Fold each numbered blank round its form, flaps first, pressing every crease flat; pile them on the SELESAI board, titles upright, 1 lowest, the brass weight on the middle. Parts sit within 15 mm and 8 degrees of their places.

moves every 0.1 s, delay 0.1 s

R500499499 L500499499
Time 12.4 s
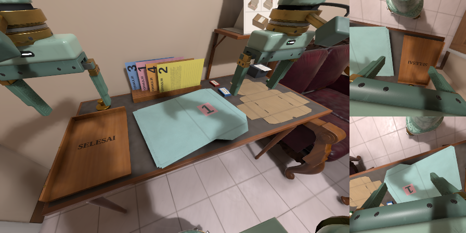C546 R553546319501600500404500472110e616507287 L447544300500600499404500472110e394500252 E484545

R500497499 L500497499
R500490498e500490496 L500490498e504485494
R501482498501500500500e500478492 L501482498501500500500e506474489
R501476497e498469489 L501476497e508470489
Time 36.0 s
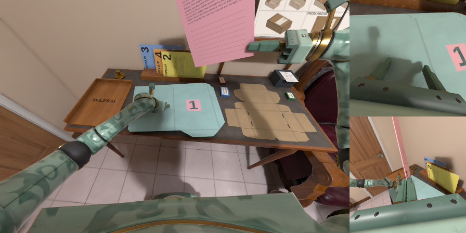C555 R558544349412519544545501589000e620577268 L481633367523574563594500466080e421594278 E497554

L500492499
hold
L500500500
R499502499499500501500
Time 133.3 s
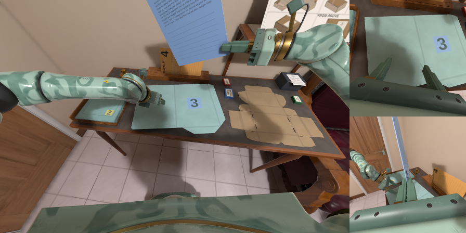C555 R539546351412519544542488590000e627559271 L476608351518582554595500468079e402543295 E497554

hold
hold
hold
hold
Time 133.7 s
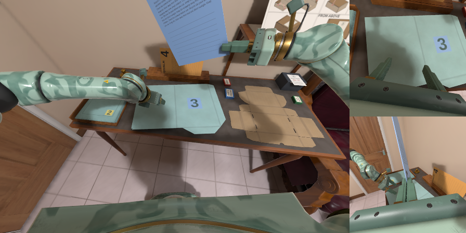C555 R539546351412519544542488590000e627559272 L476608351518582554595500468079e402543295 E497554

R503516498490501504500
R507532497480502508500
R509538497477502509500
R509538498477502509500
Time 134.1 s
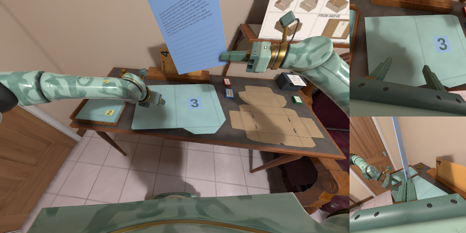C555 R541555350411521542544509589000e628561269 L476608351518582554595500468079e402543295 E497554

R508538497477502509500
R508537497477502509500
R508537497478502508500
R508538497477501508500
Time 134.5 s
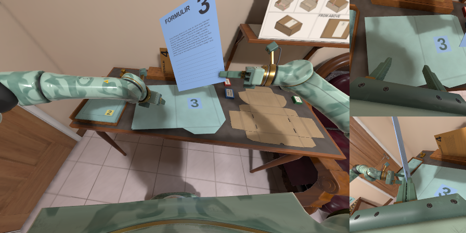C555 R544572349410523537543545578000e628566266 L476608351518582554595500468079e402543294 E497554

R507538497477502509500
R508537497477502509500
R508536497477502509500
R508537497477502509500
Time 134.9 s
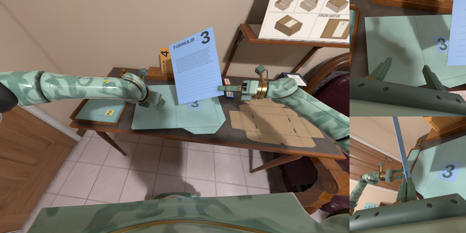C555 R548589348408523531537575555000e626571264 L476608351518582554595500468079e402543294 E497554

R508537497478502508500
R508537497478502508500
R508537497477502509500
R507536497478502509500
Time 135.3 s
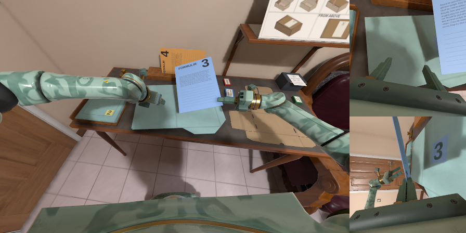C555 R552606347406521526527593523000e623576264 L476608351518582554595500468079e402543294 E497554

R506535498484501507500
R504534499490501506500
R503534499495501506500
R502531500499500505500
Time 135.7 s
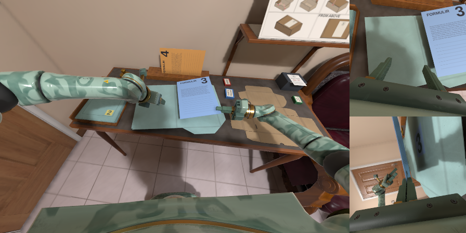C555 R554621346404515523516599501000e617583267 L476608351518582554595500468079e402543294 E497554

R500522500500500503500
R500513500500500501511 L503501501
R500506500 L518507510
R500501500500500499511 L534515519
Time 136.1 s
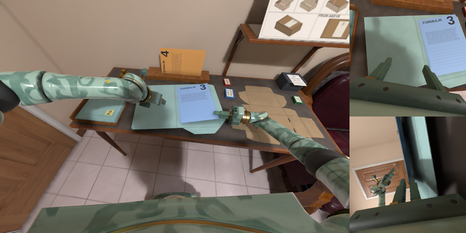C555 R555630346403512523512599501012e610588270 L478609352518582554595500468079e403543295 E497554

L542519523
R500499500500500499500 L542519524
R499500500498502493500 L542518524
R499502500495503486500 L542518523
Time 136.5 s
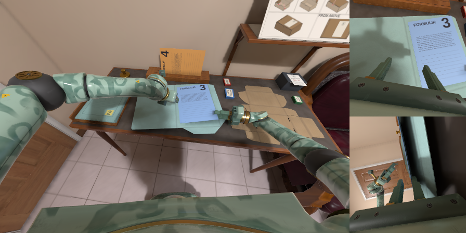C555 R554631346404514523515599500022e610588270 L495618362518582554595500468079e421549302 E497554

R500502500494503484500 L542518523
R500501501494504484500 L541518522502501499500
R500501501494504483500 L535518515507504497500
R500502500494503483500 L526518506512506496500
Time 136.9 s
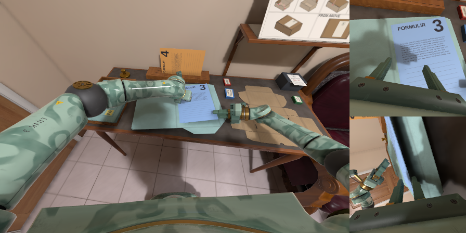C555 R554632347412539526538592490022e617582268 L513626372520581555594500467079e444557303 E497554

R499501500494503484500 L514517501509505497500
R501501500494504485500 L505516500
R508500500496503490500 L500513500
R514499499 L500510500
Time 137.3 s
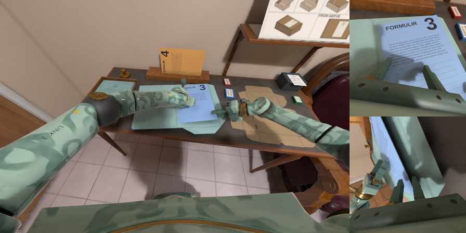C555 R555632347425560526557580480022e622574270 L518634373525575561592500462079e450564300 E497554

R517498494 L500507499
R518497486500500501491 L500507499
R520499473 L500506500
R519502462500499500495 L500508499
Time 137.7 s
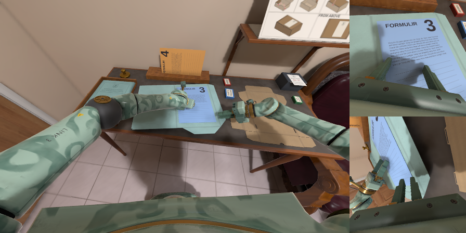C555 R562632343426561526558579480013e625571266 L518636373525575562592501461079e452566299 E497554

R513504466500495499500 L500508499
R506505475500491499500
R499506483500487498500
R495505488501485498500
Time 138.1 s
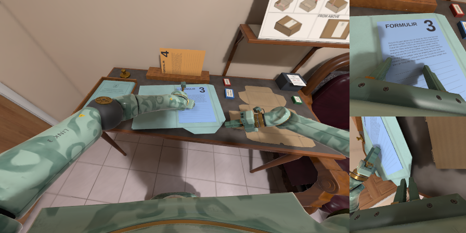C555 R567634329425563520561578486008e631566258 L518637374525574563592501461079e452567299 E497554

R493505490501484498500
R494506491501483497492
R494505491501483497500
R495505492500485497500 L500508499
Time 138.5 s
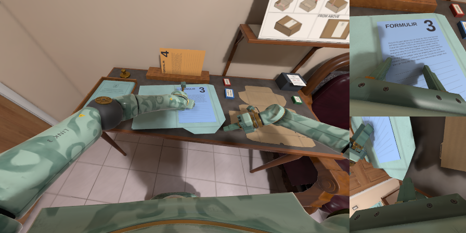C555 R565636324424565502565576503000e629568262 L518637374525574563592501461079e452567299 E497554

R496503495500491498500
hold
hold
hold
hold
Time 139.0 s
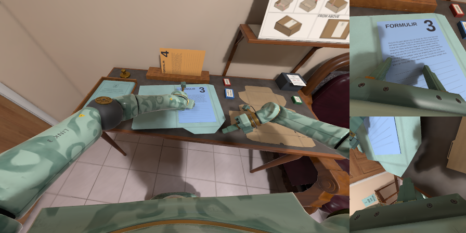C555 R563637322426567494566574511000e627569265 L518637374525574563592501461079e452567299 E497554

hold
R500501502
hold
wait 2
R496511500 L500506499
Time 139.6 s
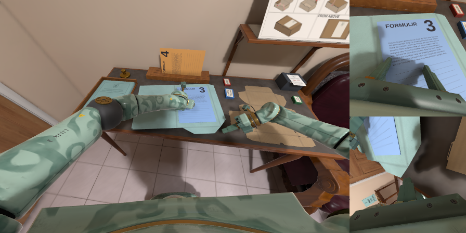C555 R563637323426567494566574511000e627569265 L518637374525574563592501461079e452567300 E497554

R491520500 L500504499
R485515500
R482504499 L500504499499500499500
R488498500
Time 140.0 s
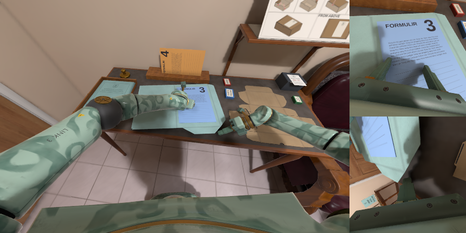C555 R558643322426567494566574511000e624573266 L518637374525574562592501461079e452566299 E497554

R495494501
R499489503
R498484506
R496483511
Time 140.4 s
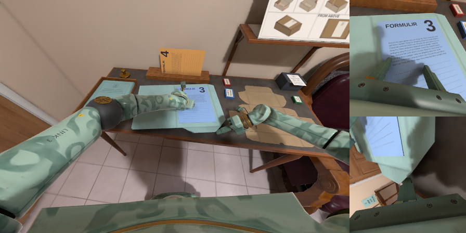C555 R556639323426567494566574511000e624572267 L518637374525574563592501461079e452567299 E497554

R493485514
R486490514
R481495512
R486499511
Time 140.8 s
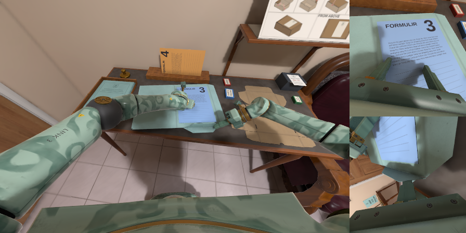C555 R552634328426567494566574511000e623571270 L518637374525574563592501461079e452567299 E497554

R494503510
R499509507
R500514504
R500515501 L500505499
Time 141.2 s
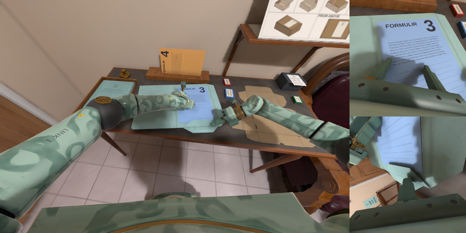C555 R549636331426567494566574511000e619573274 L518637374525574563592501461079e452567299 E497554

R500517500
R500517500
hold
hold
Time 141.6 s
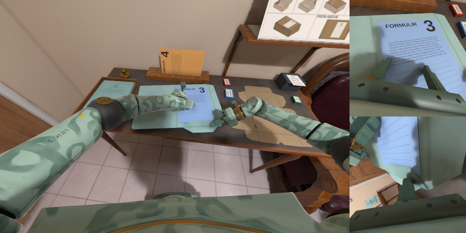C555 R550637332424565494564576511000e618575275 L518637374526573563592501461079e452567300 E497554

hold
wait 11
R500498500
R504484501499501497500 L500506500
R521485506499510499500
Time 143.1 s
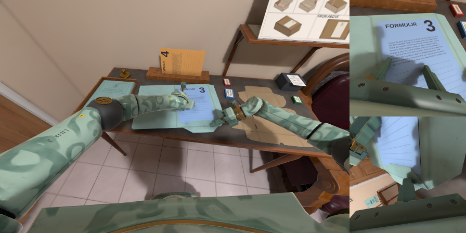C555 R550636332425566494565575511000e619574274 L519637374526574563592501461079e452567300 E497554

R541495511499518499500
R550503514499513500500
R549506515500505500500
R538511512
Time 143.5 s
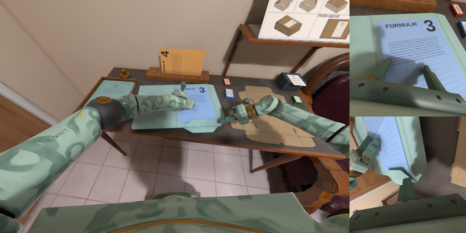C555 R564633336426567506567575498000e625570269 L518637374525574563592501461079e452567300 E497554

R525516507
R511520503
R500521501
R489513500
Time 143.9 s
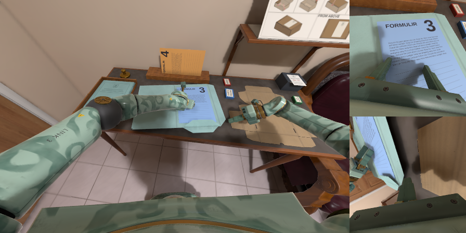C555 R576639339426567507567575498000e622572270 L518637374525574563592501461079e452567299 E497554

R483504499
R487498499
R495494500 L500506500
R497489501
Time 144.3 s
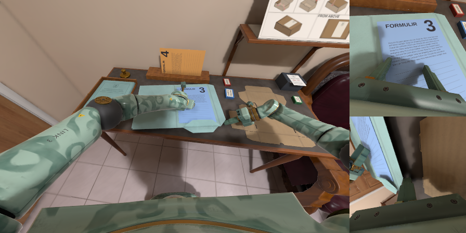C555 R571642339426567507567574498000e621574271 L518637374525574563592501461079e452567299 E497554

R494485502
R488483504
R484485508
R484491518
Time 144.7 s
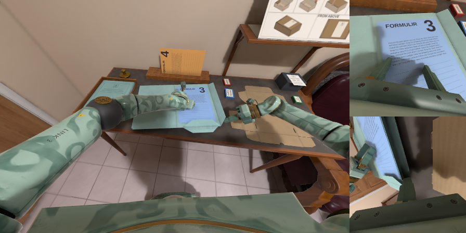C555 R568636339426567507567574498000e623571270 L518637374525574563592501461079e452567300 E497554

R485497526
R485501519
R486505506
R492510501
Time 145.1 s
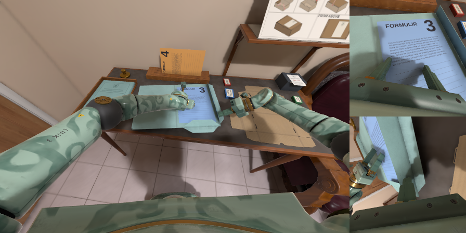C555 R561634347426567506567574498000e618573277 L518637374525574563592501461079e452567299 E497554

R496515500
R500518500
R501518500
R501518500
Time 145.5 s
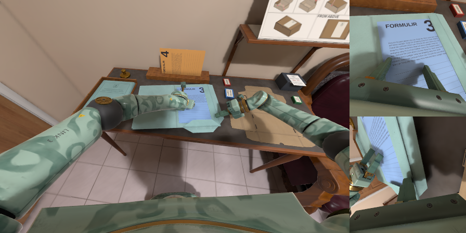C555 R559637348425566507566575498000e615575279 L518637374525574563592501462079e452567300 E497554

hold
hold
hold
hold
R501503500
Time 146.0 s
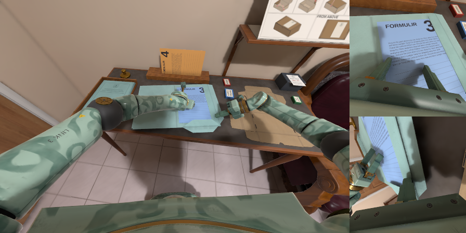C555 R559637348424565507565576499000e615576279 L518637374526573563592501461079e453567300 E497554

R501491500 L500505500
R501490500499500498500 L500496500
R501494500 L496488500
L476488499
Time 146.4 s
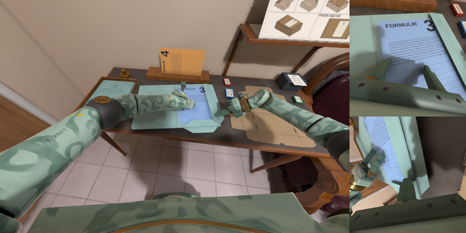C555 R559634347426567506567575498000e617573277 L518636373525574562592501461079e451566299 E497554

L455495499e454490505
L446500498
L445500498
L445501498
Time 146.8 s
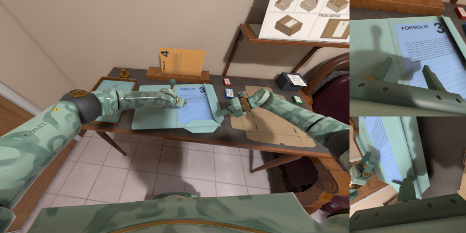C555 R559634347426567506567574498000e617573277 L503633373526574562592500462079e434562301 E497554

R502500502500501500500 L449502498
R510502516499505500500 L468506499
R518504529498509500500 L490510499
R514509522498507500500 L500513500
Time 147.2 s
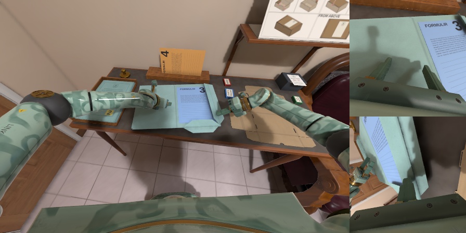C555 R561634350426567508567574495000e616573279 L483634372526574562592500461079e418561298 E497554

R506512508 L500512499
R501508500 L497508494
R500504499500500500500 L495507489
L493507484
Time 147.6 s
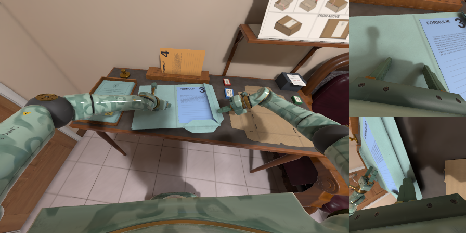C555 R565638356426567512566574490000e611575283 L482637372526573563592501461079e418563298 E497554

L492508481
L492508482
L493508485
L496508490
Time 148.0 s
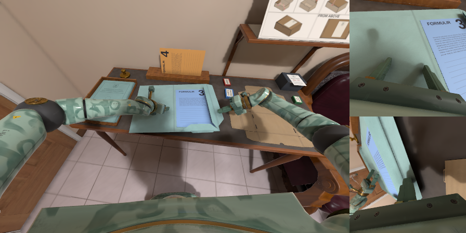C555 R565638356426566512566575490000e611575283 L479637366526573563592501461079e412564295 E497554

R499500500 L497506494
R500493499 L498498496
R497485498 L498490493498499500485
R482483494 L499488480502499498500
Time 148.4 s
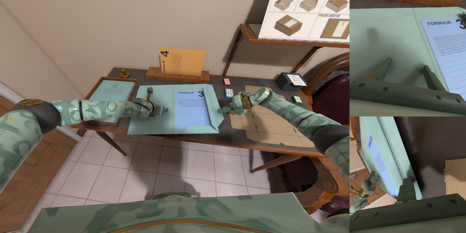C555 R565637355426567512566575490000e612574282 L478637363526574562592501461079e410564294 E497554

R470489489 L498494464505498497482
R475501491 L496497457507498497500
R489512497 L496497457508498497484
R497520499 L498498457508499496500
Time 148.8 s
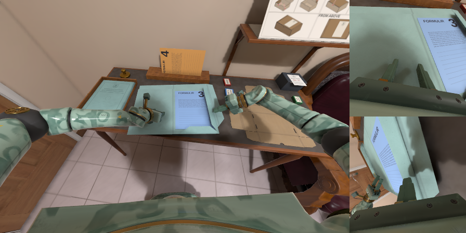C555 R556633353427567512566574490000e615574280 L478634350527569567593500463047e401568288 E497554

R499523499 L498498456508499496484
R501518499 L497498456508498497500
R501517499 L497500457508498497484
L498500458508498497500e490518474
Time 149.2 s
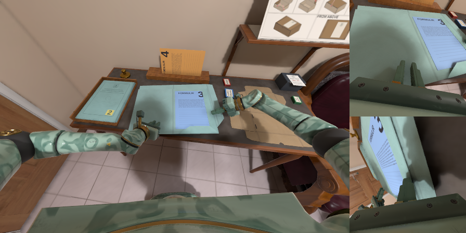C555 R555637354425565512564576491000e612577282 L477633331528559576594500465015e394577277 E497554

L498499461507498497500
L499499477505499498500
hold
hold
